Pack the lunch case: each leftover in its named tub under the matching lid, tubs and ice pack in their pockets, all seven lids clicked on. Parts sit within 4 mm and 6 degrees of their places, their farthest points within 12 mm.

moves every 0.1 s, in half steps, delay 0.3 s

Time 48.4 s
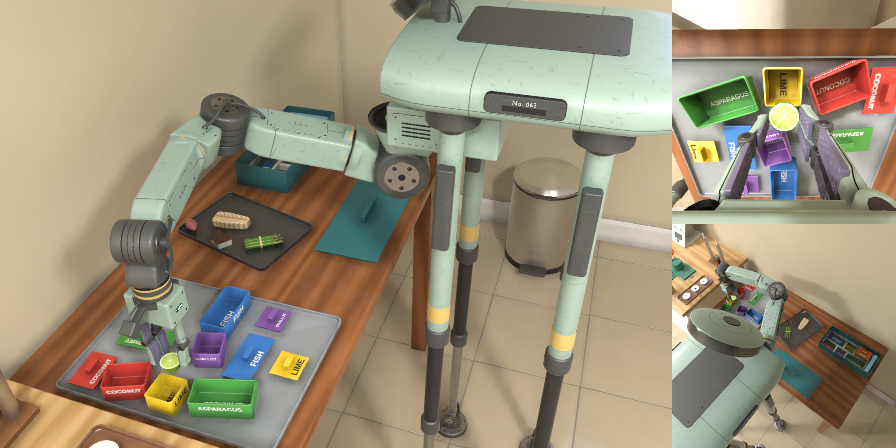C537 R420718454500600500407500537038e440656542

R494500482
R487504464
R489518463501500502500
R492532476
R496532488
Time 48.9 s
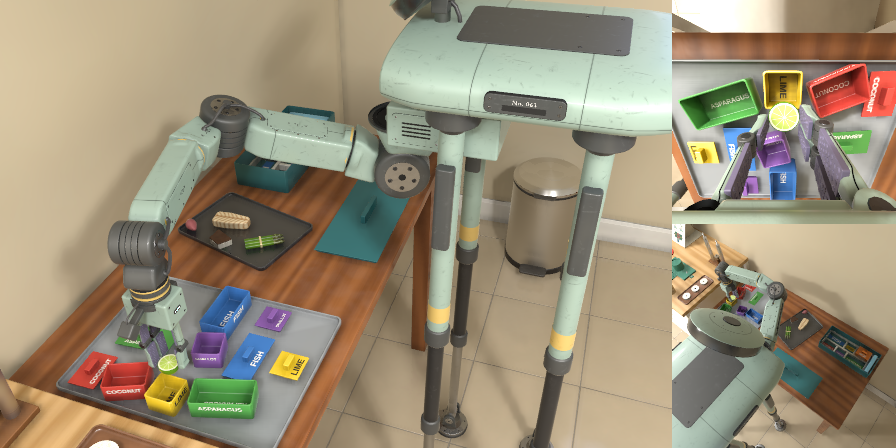C537 R418719450500600500407501537038e440657538

R498526494
R499514498
R498504501500500500509
hold
R500500500
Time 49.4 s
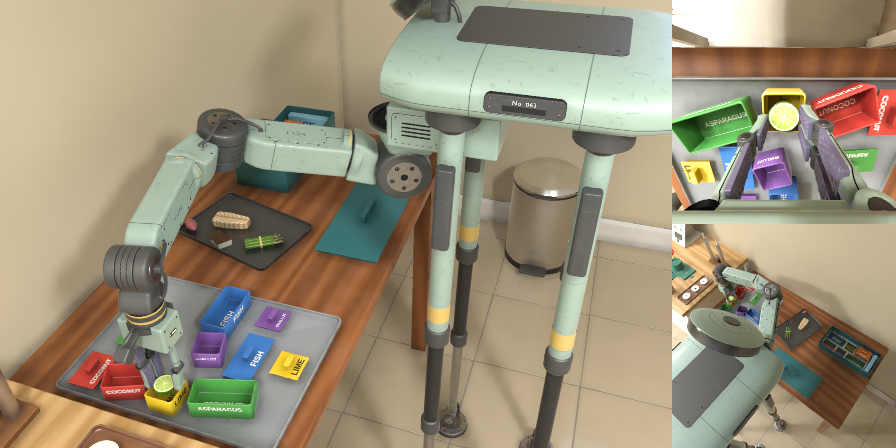C537 R417725446500600500407500537038e439660534

hold
hold
hold
hold
hold
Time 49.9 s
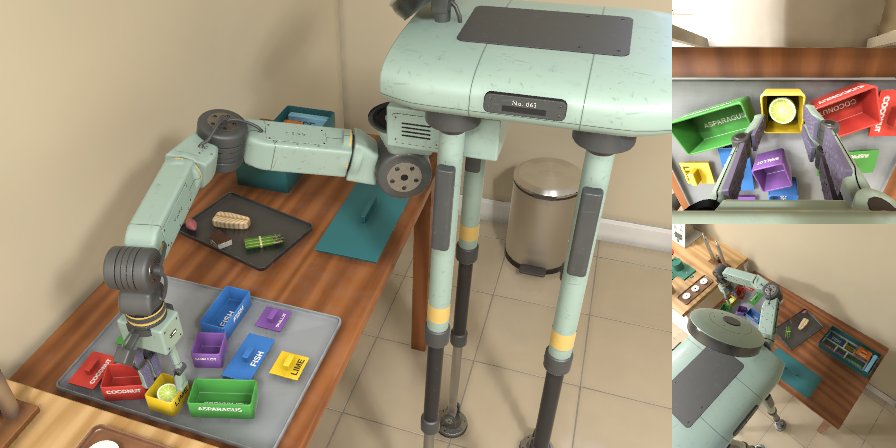C537 R417726447500600500407500537047e439660534

hold
R504486502500500500481
R514474505
R540474512
R566484519
R582492524
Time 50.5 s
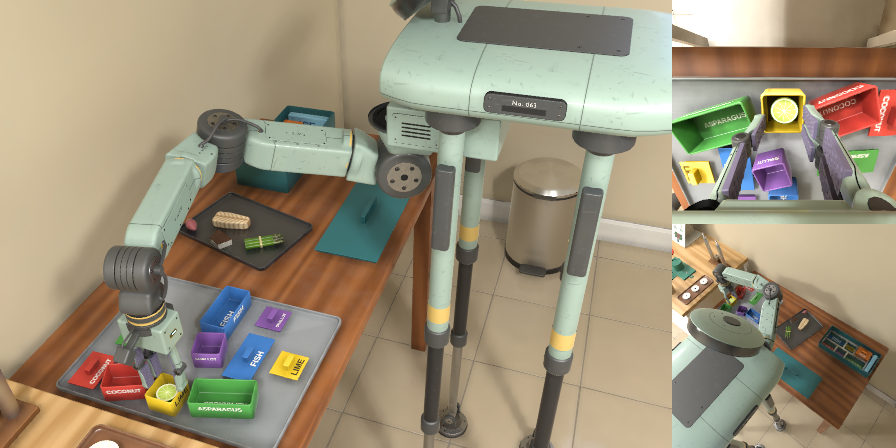C537 R418724447500600500407500537042e439659535

R592496527
R596500529
R599500529e503490526
R599502529e494516522
R596502529e494520515
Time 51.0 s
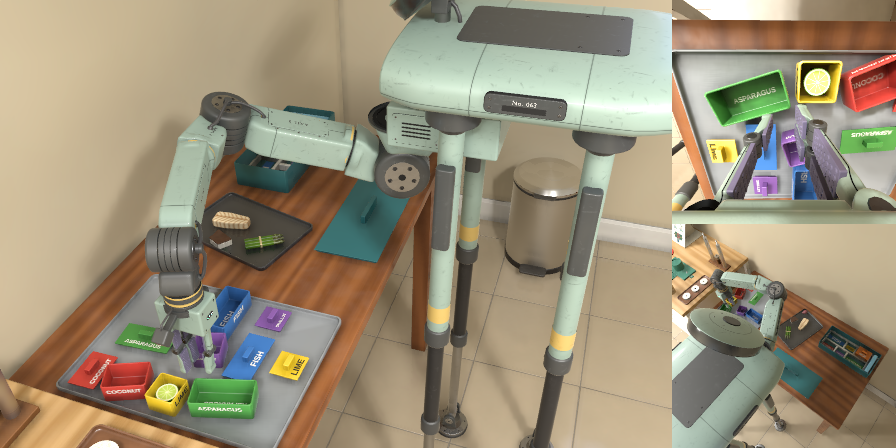C537 R437720452499600500407499537028e441653543

R595510527
R587516523
R562524518
R530526509
R512520503
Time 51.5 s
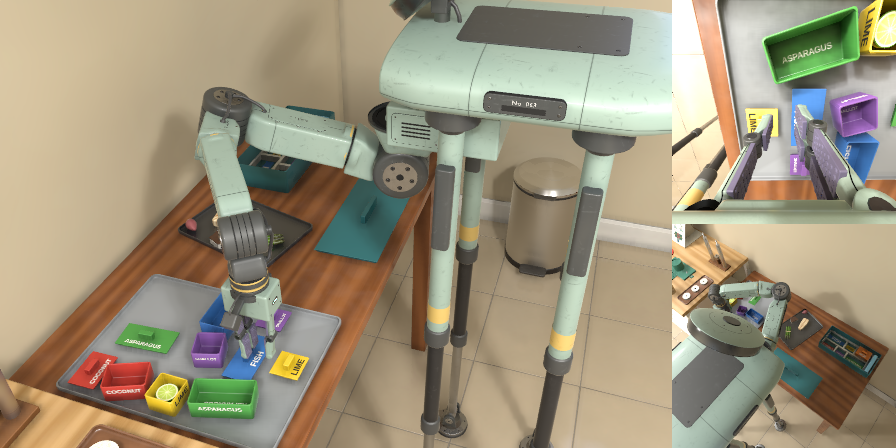C537 R462722460499600500407499537028e440654547

hold
hold
hold
hold
hold
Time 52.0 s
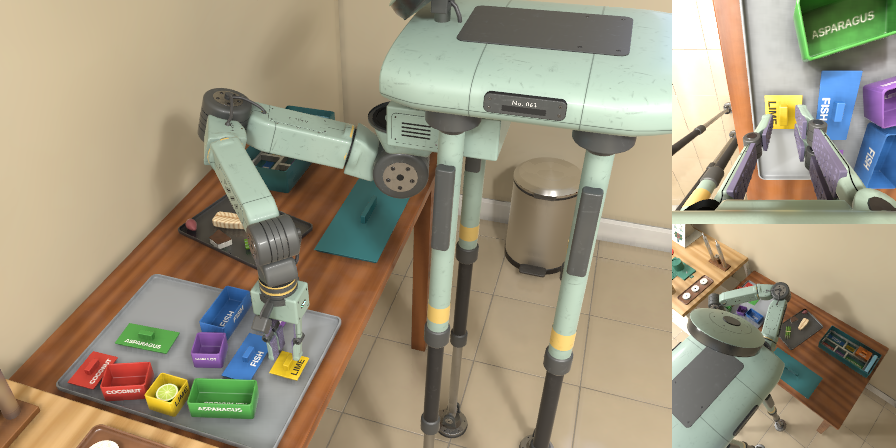C537 R469726462500600500407500537028e440655547

hold
R501518502500498500500
R502534503
R501538504
R501528502
R500516500
hold
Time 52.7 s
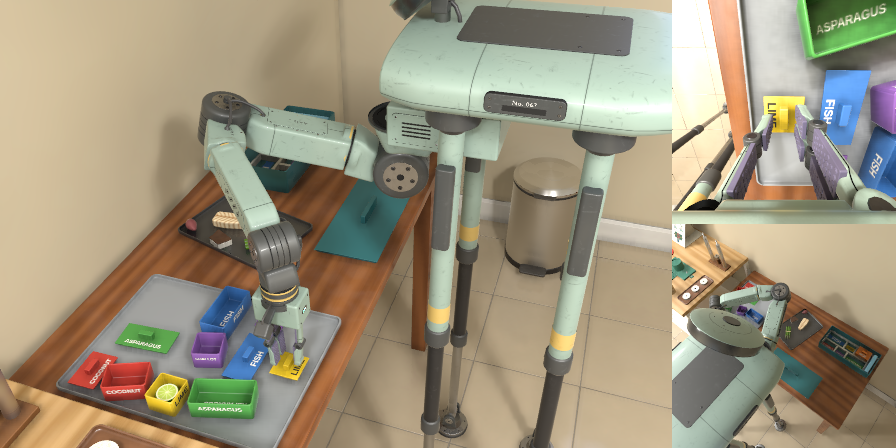C537 R469731462500600500407500536028e439657546

hold
R500502500500500500472
hold
hold
hold
hold
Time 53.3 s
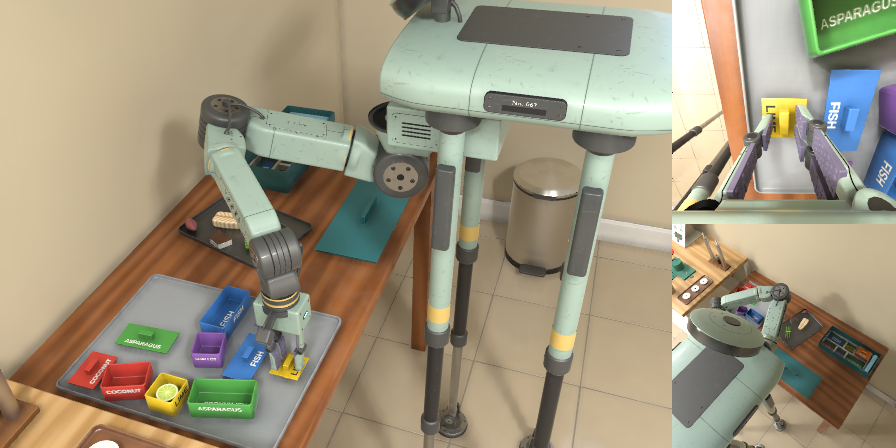C537 R469733462500600500407500536025e439658546

hold
hold
hold
hold
hold
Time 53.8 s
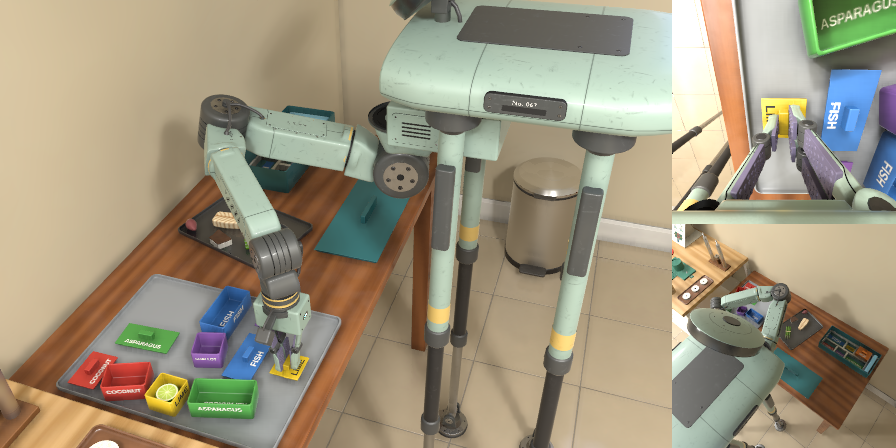C537 R469733462500600500407500536011e439658546

R499480498
R493460498
R472446494
R447446488
R420456482
R403472477
R396486474
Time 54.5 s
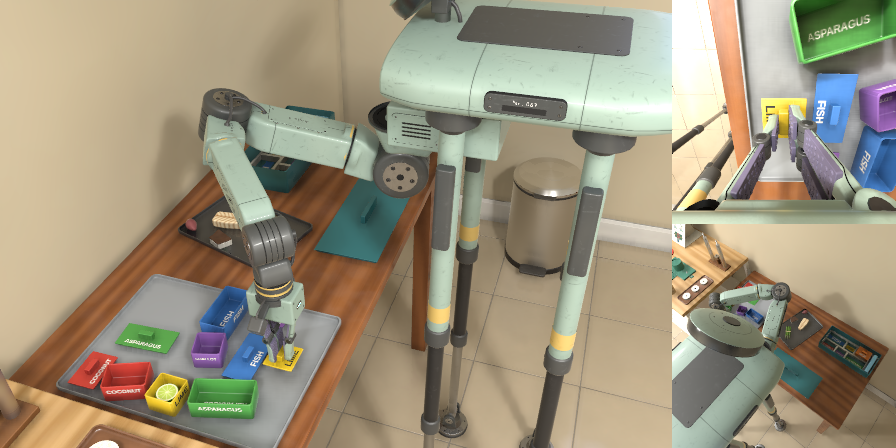C537 R463723461500600500407500536011e440655548

R396494474
R396498474498498501500
R400498476
R422500482
R446502486
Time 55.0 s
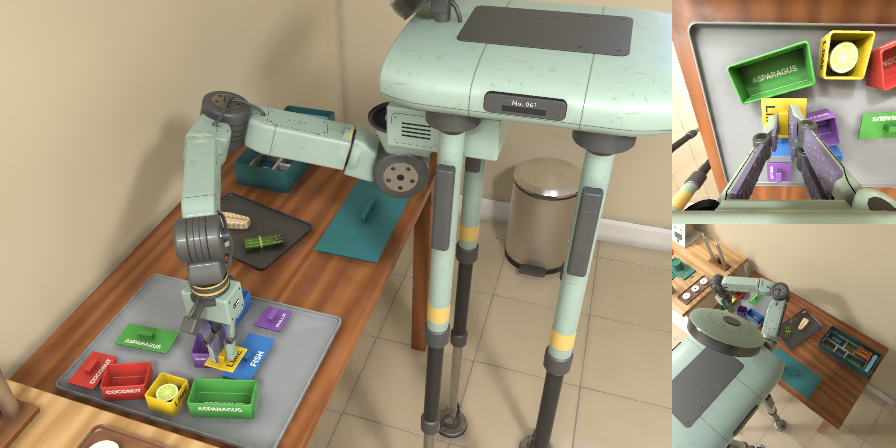C537 R437719454501600500406501535011e439657545

R471502492
hold
hold
hold
hold
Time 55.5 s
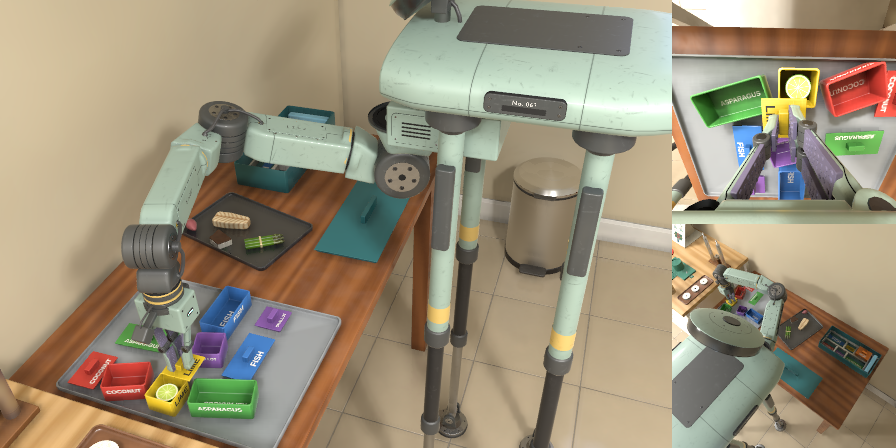C537 R424719452500600500406500535011e439659541

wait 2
R486500488500502500500
R472502477
R465512469500502500500
R467520470
R477524480
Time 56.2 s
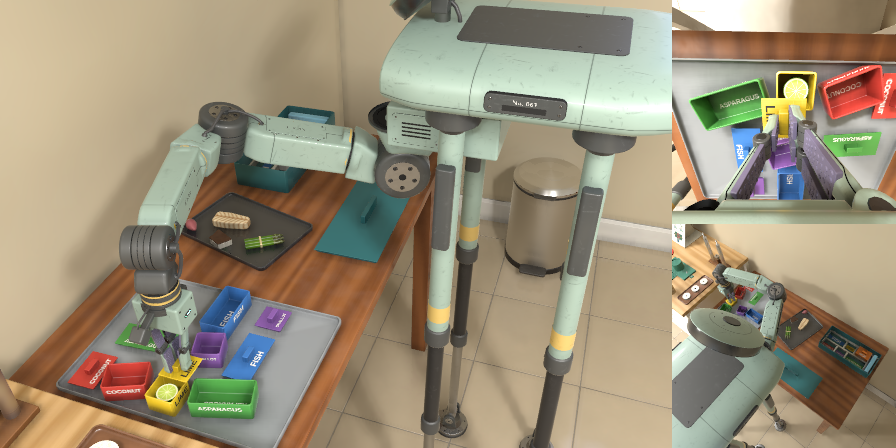C537 R422719449501600500407500536011e439660538

R491526492498502501500
R499522498
R500520500
R498518501
R498524501
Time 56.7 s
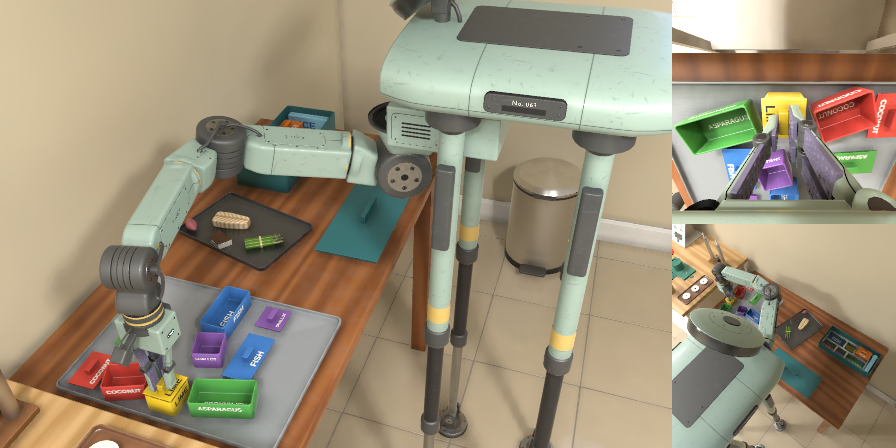C537 R417725445500600500407500537011e438663533

hold
R498522501
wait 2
R498500501
R498476501
R500440503
R503412510
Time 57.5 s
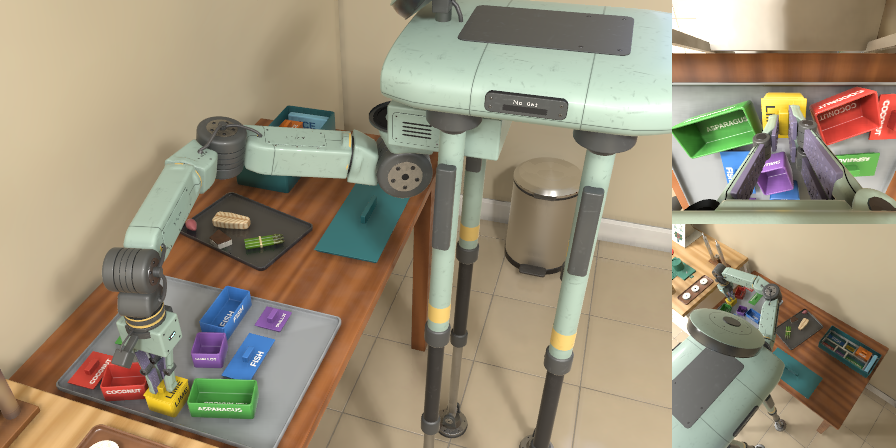C537 R417725445500600499407500537011e438664533

R507416538
R510438568
R514462593502500499500
R516478605
R517490613
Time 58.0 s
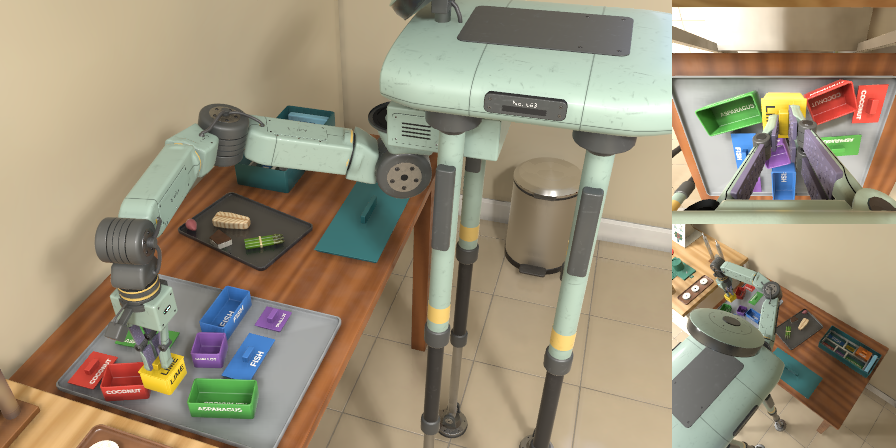C537 R418709450500600499407500537011e440655541

R517496613
R519500612e523506604
R519500615
R517502613
R519502615
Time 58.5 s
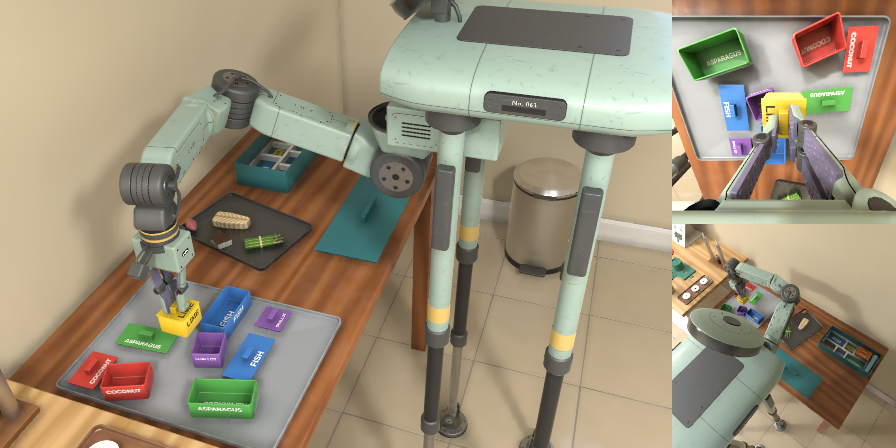C537 R422705478499600500407499537011e445652569

R517502613
R516500612
R519500615
R517500613
R519500615
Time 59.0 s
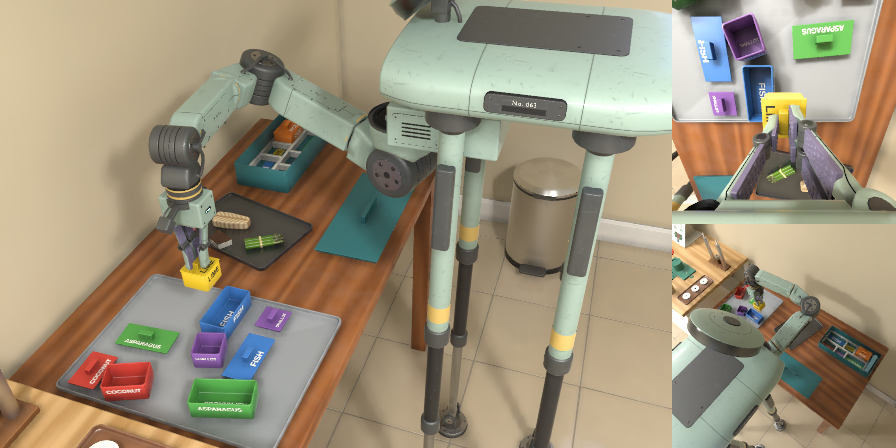C537 R427705508499600500407499537011e458654596

R517502613
R519500615
R516500612e590508559
R517500613e599494552
R516500612e594500543
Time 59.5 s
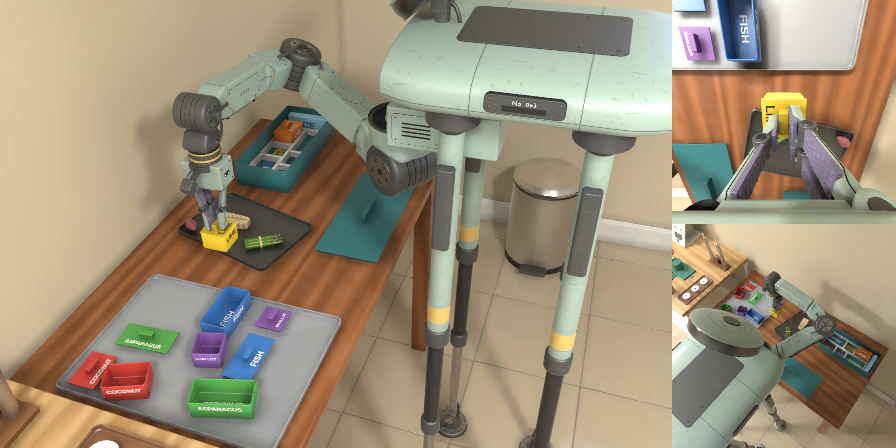C537 R431705538499600499407500537011e479659617

R517500613e594510539
R516500612e594492526
R516500612e592490520
R517498613
R519500615
